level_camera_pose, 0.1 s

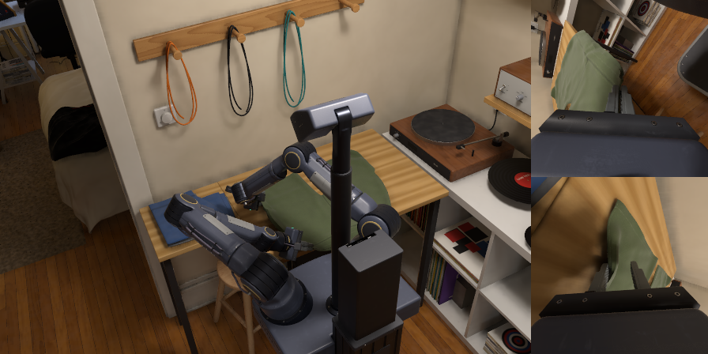R -136 1351 1578, 25 71 66, 24 -71 66, 39. L 44 1368 1302, 70 61 37, -32 73 -60, 4. Base. Camera 2173, -5 62 78, 100 9 0
R466838645525571566524429566039 L511842576570561537468573440004 B500500500

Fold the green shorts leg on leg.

R466838646525568569523427564039 L511842575570561537468573440006
